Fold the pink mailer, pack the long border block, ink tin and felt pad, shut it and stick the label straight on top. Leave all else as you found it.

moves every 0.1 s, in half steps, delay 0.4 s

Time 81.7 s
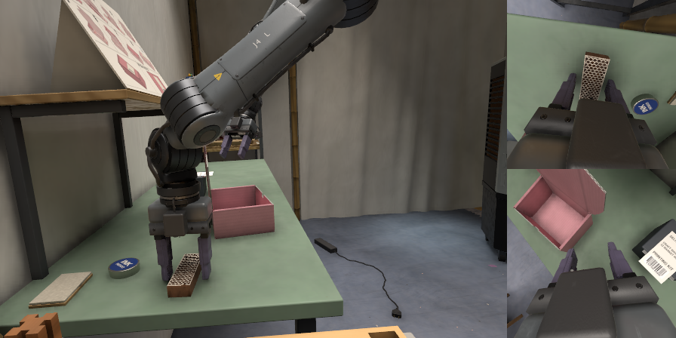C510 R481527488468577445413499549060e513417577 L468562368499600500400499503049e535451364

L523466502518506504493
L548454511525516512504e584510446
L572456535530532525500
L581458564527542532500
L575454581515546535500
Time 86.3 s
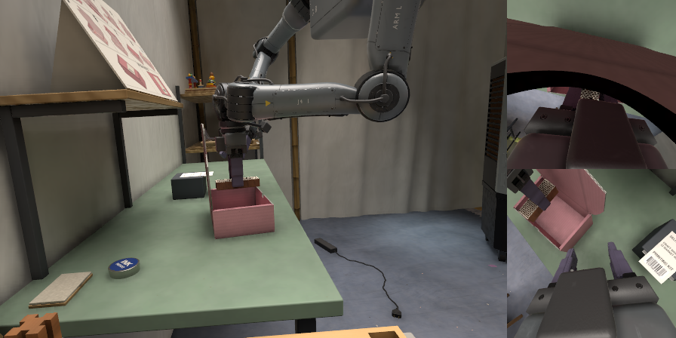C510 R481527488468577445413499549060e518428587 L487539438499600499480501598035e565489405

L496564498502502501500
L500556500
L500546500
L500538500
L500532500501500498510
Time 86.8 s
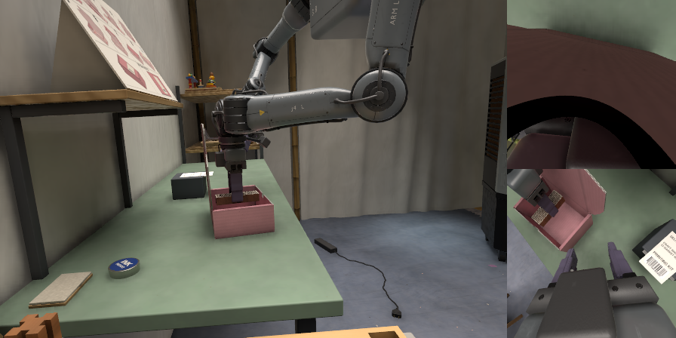C510 R481527488468577445413499549060e518428587 L486552438499600499481501598035e559490394

L500518500500500500509
hold
L500502500500500500500
hold
hold
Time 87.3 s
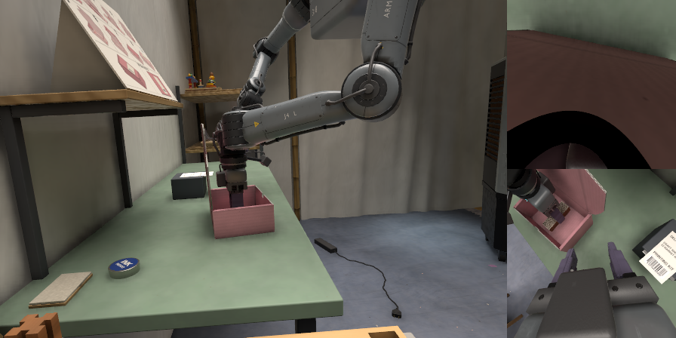C510 R481527488468577445413499549060e518428587 L486561438500600500481500598035e554489389

hold
hold
L500476500
L500446500
L501418503
L504404500501500503500
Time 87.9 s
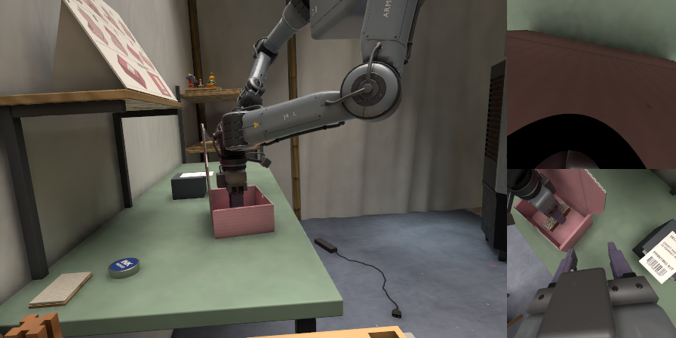C510 R481527488468577445413499549060e518428587 L486562438500600500481500598044e554489388

L526426481502502510500
L547460456502506519500e581506473
L547484422504510526500e577504419
L534494403504512526540e562494370
L514494392503514523500e543478348
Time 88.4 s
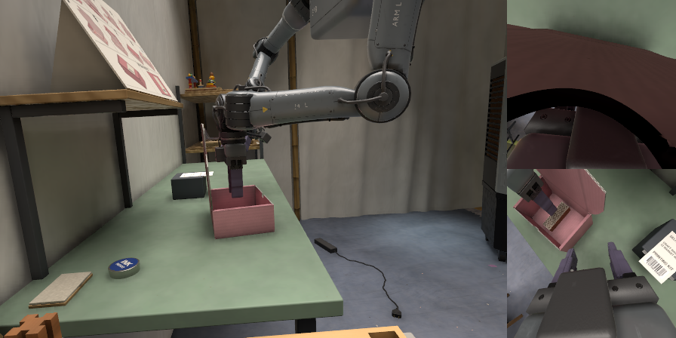C510 R481527489468577445413499549060e518428587 L487543438497600501481498598044e562490399

L496492384503516521500e526464347
L476492379502514519500e515460366
L461494379500512515500
L444494386499510513500
L431498396499508511500
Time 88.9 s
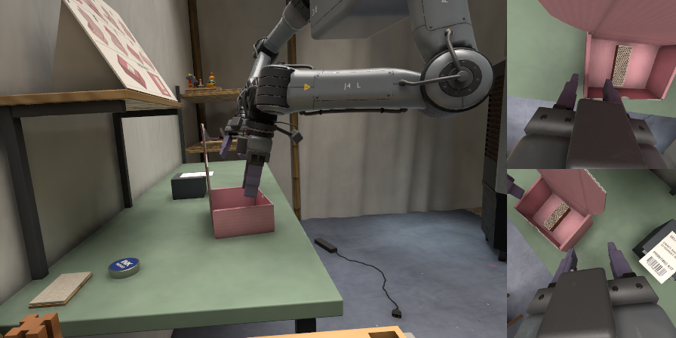C510 R481527488468577445413499549060e518428587 L495539414475597506493493599055e580488375

L414508414498504508500
L399518438497502505500
L385528471497500505500
L382534498493498506500
L394528511490498507500
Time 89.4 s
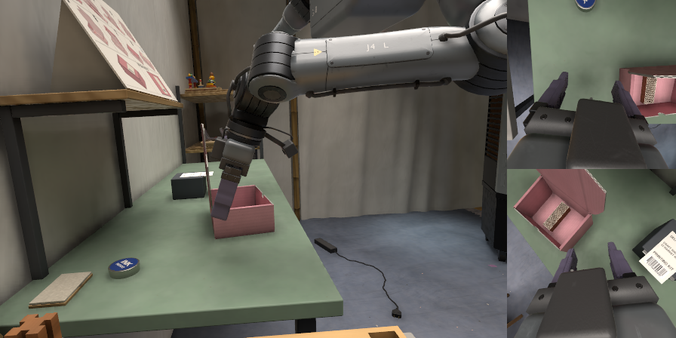C510 R481527488468577445413499549060e518428587 L478538381464593508504493600084e576479347

L411516507490502507500
L444506503493502506500
L477500503
hold
L502502501
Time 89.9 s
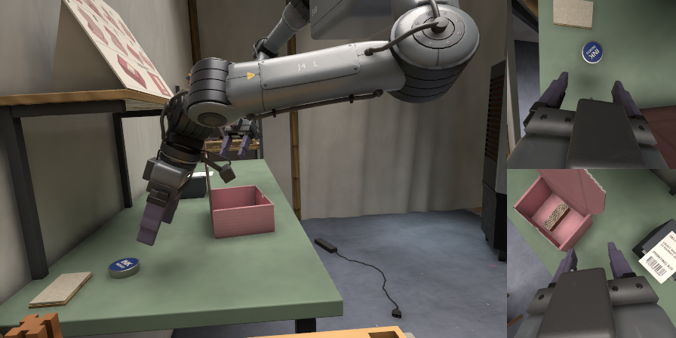C510 R481527488468577445413499549060e518428587 L451545378459591504504498600084e557480351

hold
L478512501
L446532502
L439550503
L457562502
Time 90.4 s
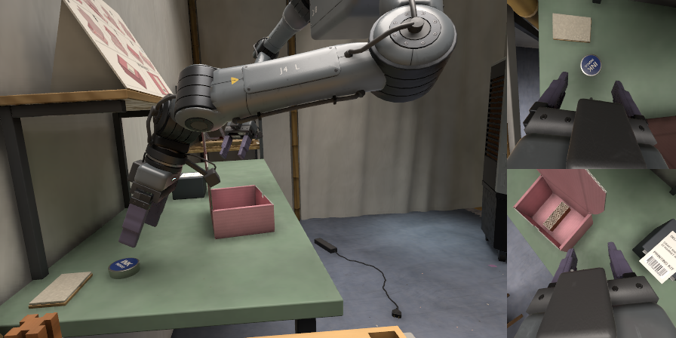C510 R481527488468577445413499549060e518428587 L445546378458591502505500600084e551480353

L482560501
L496544500
L500522500
hold
L503502499
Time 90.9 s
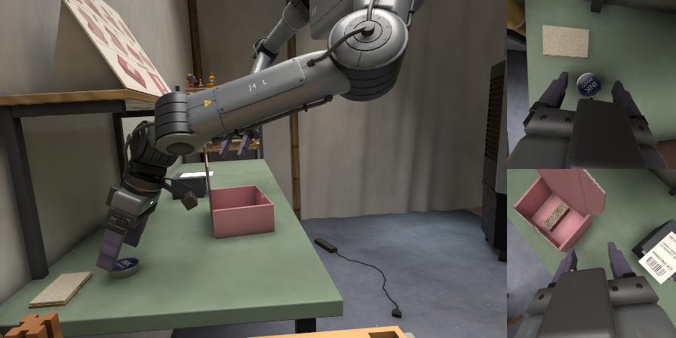C510 R481527488468577445413499549060e518428587 L434557379458591502505500600084e540478358

hold
hold
hold
L500500500498500499466
hold
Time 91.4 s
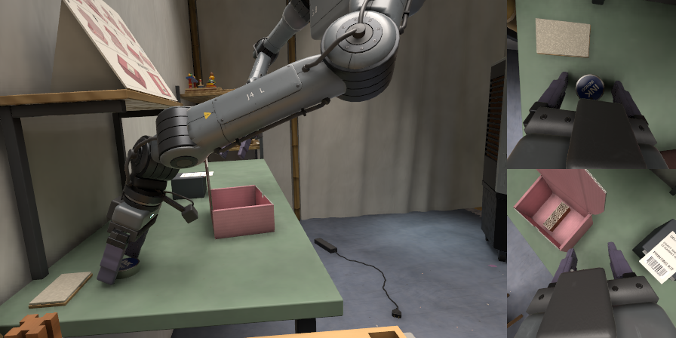C510 R481527488468577445413499549060e518428587 L434562379458591502505500600084e538478359

hold
hold
hold
hold
hold
hold
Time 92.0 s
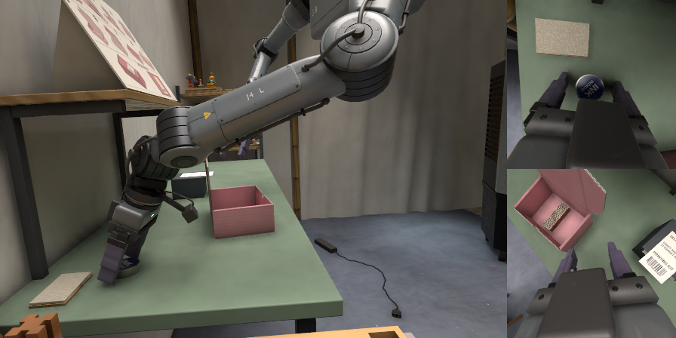C510 R481527488468577445413499549060e518428587 L434562379458591502505501600078e538478360

L504496500499504502497
L524478500495514511497
L552462497488526516497
L589468497480544519497e596480412
L616480503476560520497e601460399
L627480512477564511497e589448407
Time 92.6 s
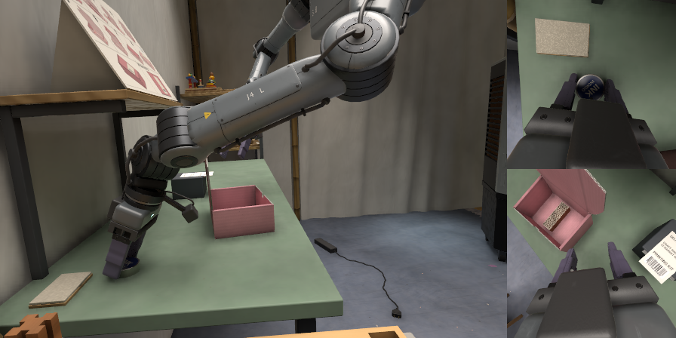C510 R481527488468577445413499549060e518428587 L434561379457590502506501600053e538478359

L624474522480564504500
L615466533486564496500
L610460544490562489500
L598454560495556482500
L585454579499552478500
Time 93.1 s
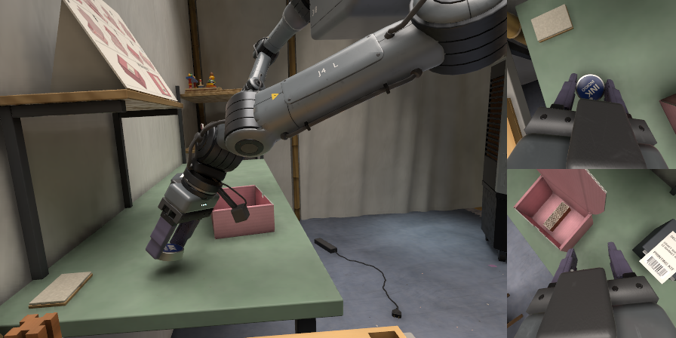C510 R481527488468577445413499549060e518428587 L459554379446584508546521586053e562471337

L565458598501544474500
L547466612497536472500
L524478621488528473500
L501490622481522474500e352552606
L483502604476518480500e337520610
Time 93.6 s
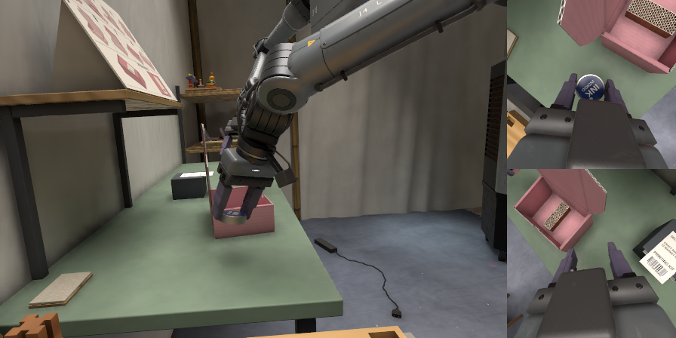C510 R481527488468577445413499549060e518428587 L488542393465590527586519547053e567459324

L475508572473514487500e358496598
L483506536482508492500e417492561
Le470494522
hold
hold
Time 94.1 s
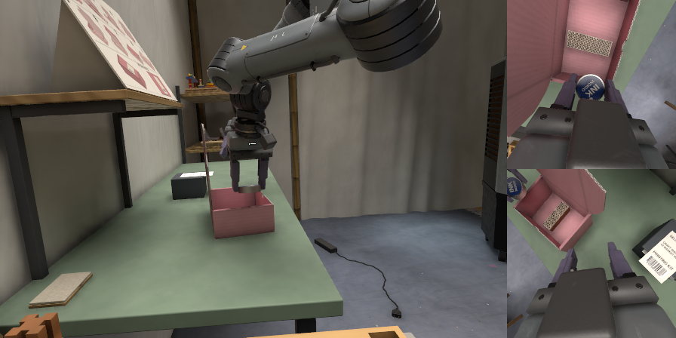C510 R481527489468577445413499549060e518428587 L494538424493598521597502522053e537470346

L495528502e496494494
L494556499e492490490
L495564496e500498496
L496562498e510508502
L499558502e513510506
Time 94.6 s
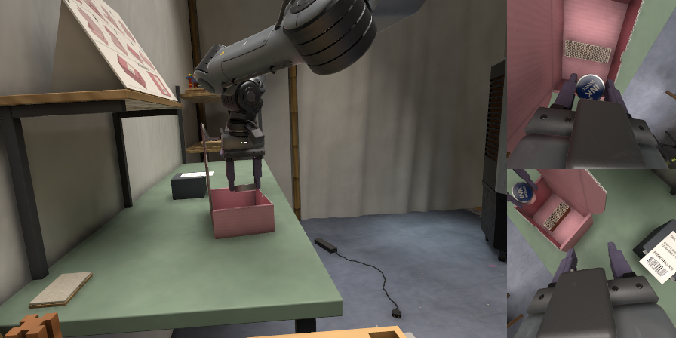C510 R481527488468577445413499549060e518428587 L492539428498599513598500519053e526469354

L500548500e511510505
L500538500e507508503
L500532500499500502509
L500518500
hold
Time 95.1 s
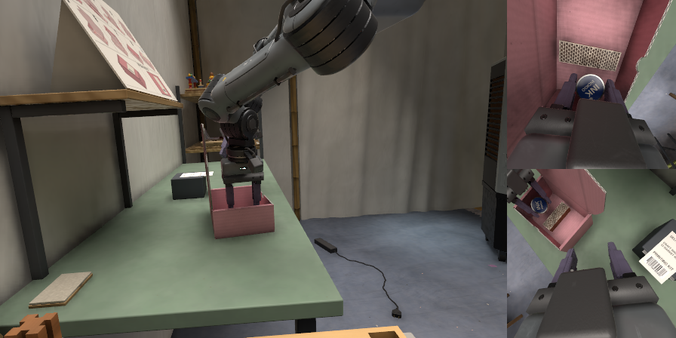C510 R481527488468577445413499549060e518428587 L491555428498599513598500519053e527469354

hold
hold
hold
hold
hold
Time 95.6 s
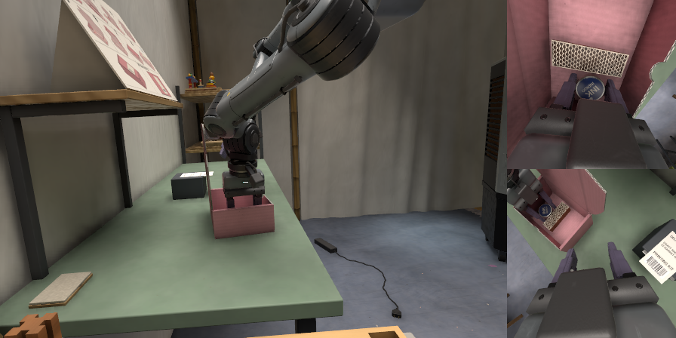C510 R481527488468577445413499549060e518428587 L491562428497599513598500519061e528471355

L500476500
L500448500
L497418501
L502404496502498501500e475468478
L517424477504490506500e496462447
L533458452508482510500e543470421
L532484420514476513500e598476398
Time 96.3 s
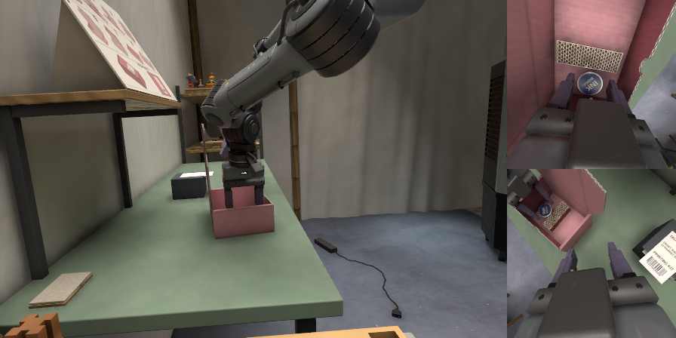C510 R481527488468577445413499549060e518428587 L491554428497599513598500519062e527470354

L513498396517470516460
L482502386514468517460
L455502391510468518460
L435504402508468517462
L425506410506468516500
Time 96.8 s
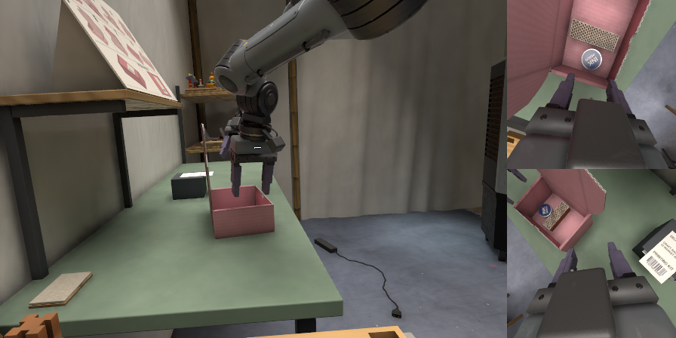C510 R481527488468577445413499549060e518428587 L496540415486597520594507534062e535462337

L414508419503466517500
L405510430502462519500
L401514443504458520500e487516514
L396518452504454520500
L391524463506448520500
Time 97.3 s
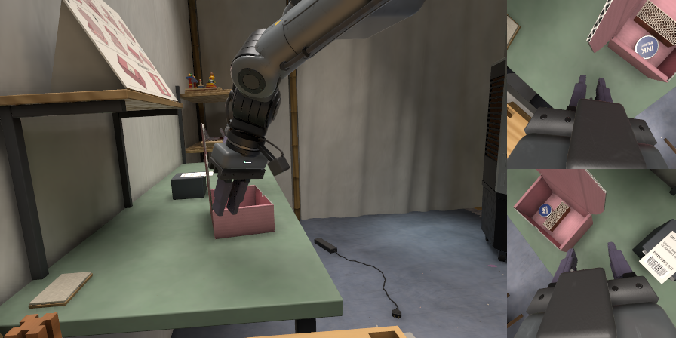C510 R481527488468577445413499549060e518428587 L481541387465591519577517562022e553451320

L390526471511444518500
L390524471521440512500
L393518470529442504500
L409508469528452496500
L431500473527464490500
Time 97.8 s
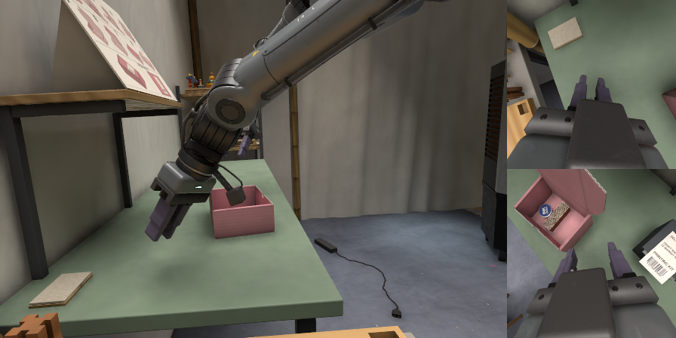C510 R481527488468577445413499549060e518428587 L452546373444583503540523589020e550457326

L465498484517482492500
L491498496
hold
hold
L464510497e464496521
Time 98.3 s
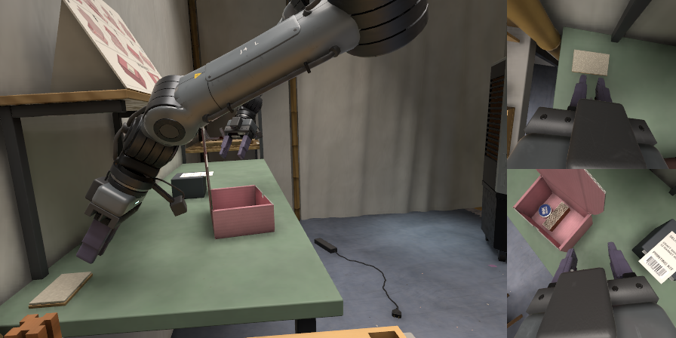C510 R481527488468577445413499549060e518428587 L428549365445584499497500600020e536466342

L433524493e433494546
L433534498e431496559
L457544498e445498558
L481542498e465500543
L496528498
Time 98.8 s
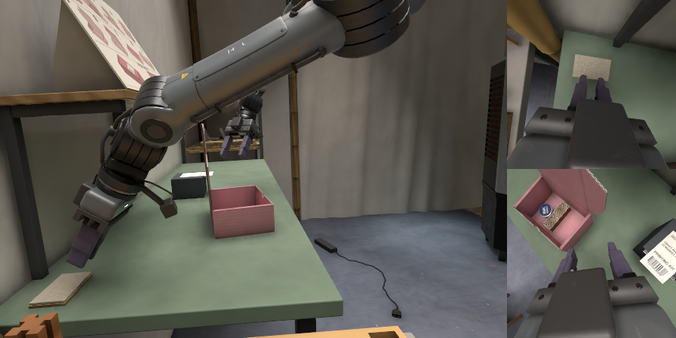C510 R481527488468577445413499549060e518428587 L423551364445584498497500600020e533466343

L512514499
L526504501
L552504502
L572504502
L581504502
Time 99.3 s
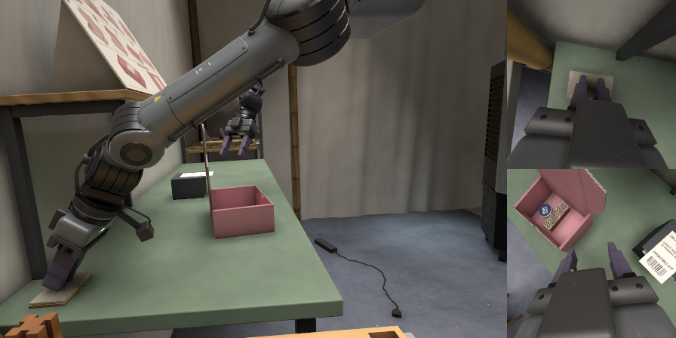C510 R481527488468577445413499549060e518428587 L415560364445584499497500600020e520466356

L580504504
L579504506
L580504504e560494461
L581504502e557490462
L580504504e555490466
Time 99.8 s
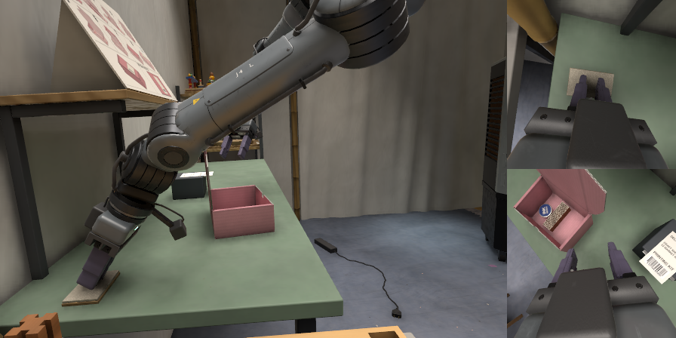C510 R481527488468577445413499549060e518428587 L431560365445583498497500600020e534469346

L580504504e554488468
L577504505e550486472
L566504504e541488477
L553502505e533488482
L532484502
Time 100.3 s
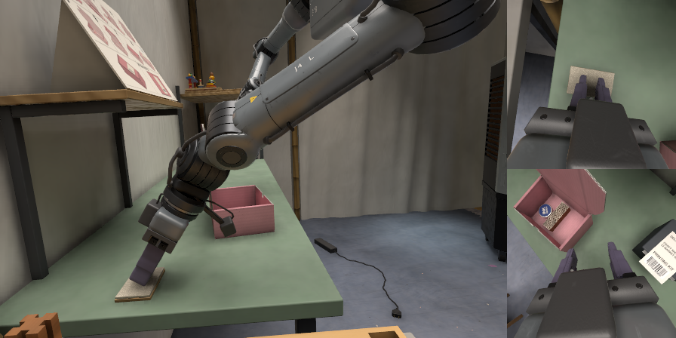C510 R481527488468577445413499549060e518428587 L451560365445583498497500600020e551467335

L513464501496500498500
L501452498484510492500
L501454498469522486540
L503468499455534477540
L503484499448544469540
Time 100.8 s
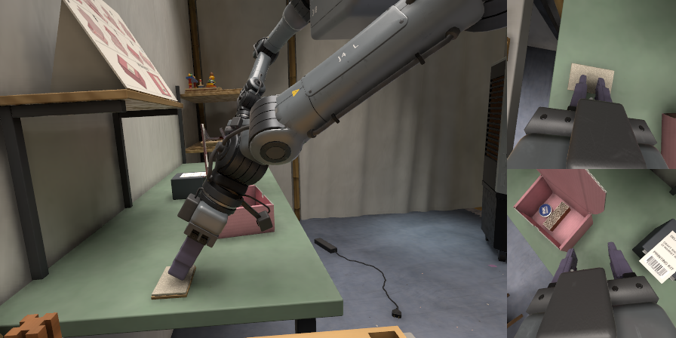C510 R481527488468577445413499549060e518428587 L465557366445584498497500600020e561463329

L499492502452552465540
L497494501459556459540
L498494499467558456540
L497494497479558455528e432502533
L500492496493560457500
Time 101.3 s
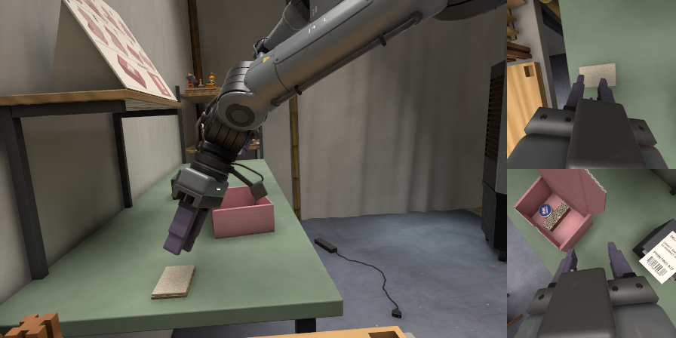C510 R481527488468577445413499549060e518428587 L465548366461590479535535587043e551461329

L502486492504562458500
L505484489513564462500
L501482489521562468500e464464488
L499484488522552477500e466456482
L498486490517540486500e471456482
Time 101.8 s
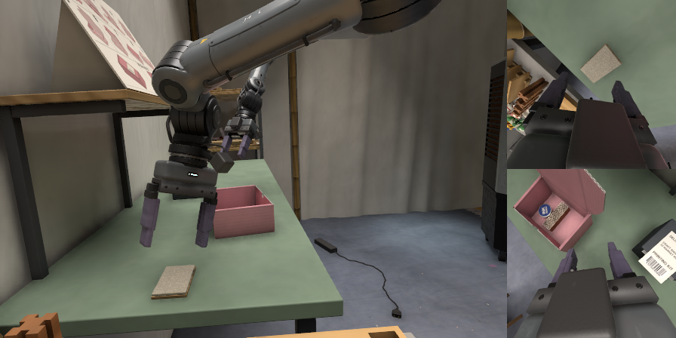C510 R481527488468577445413499549060e518428587 L465546365482596479583526550085e538462335

L499492497510522492500
hold
L499500502500500500500
hold
hold
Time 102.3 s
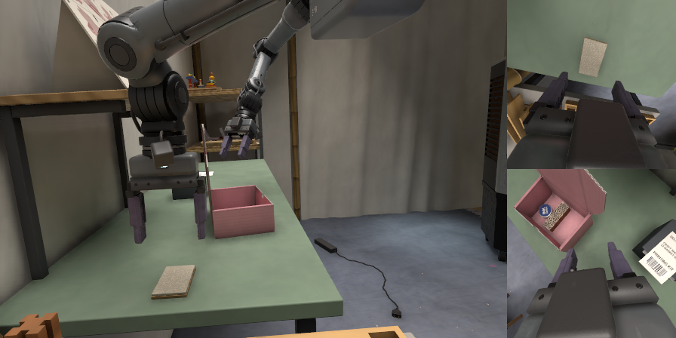C510 R481527488468577445413499549060e518428587 L465542362499600499600501506085e528452332

L501502498
R500502500e497496497 Le499494502
Re496492494 L500502500e499488506
Re494490493 Le498484508
Re493488492 Le498482508
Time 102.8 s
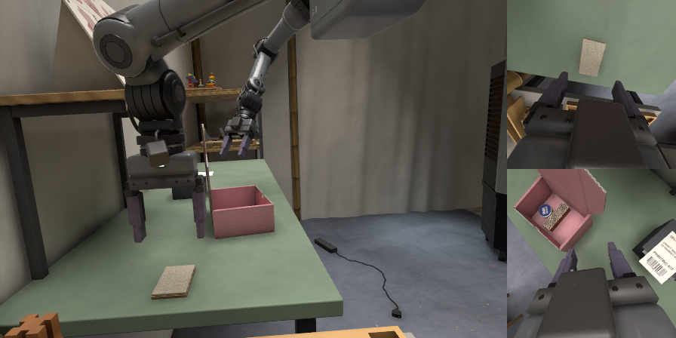C510 R481527488468577445413499549060e518428587 L465542362500600500600500505085e528451332

Re492486490 Le499480511
Re492484488 Le499476513
Re491484487 Le499474513
Re491484487 Le498474514
Re493484486 Le497474516
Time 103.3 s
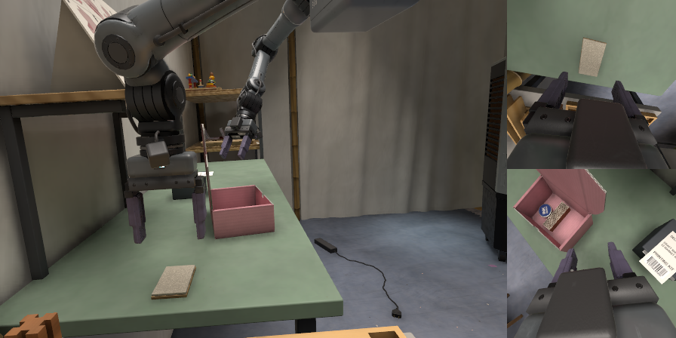C510 R481527488468577445413499549060e516425585 L465542362500600500600500505085e527446334

Re493482486 Le497472516
Re493482486 Le497474516
Re493484486 Le495476515
Re495486487 Le495480515
R500498500e496488489 L500498500e496482514
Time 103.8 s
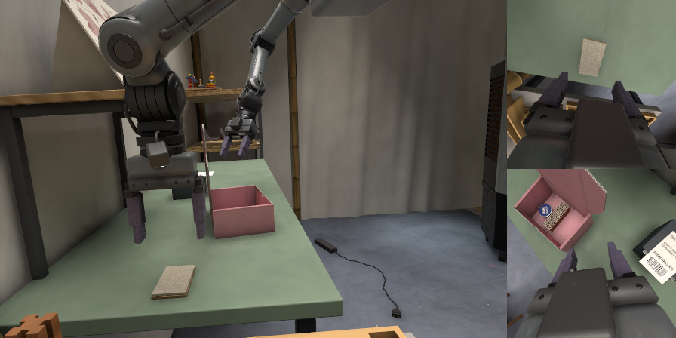C510 R481527488468577445413499549060e514422582 L465542362500600500600500505085e527441337

Re499490493 Le498486510
hold
Re499496497 Le498494504
hold
hold
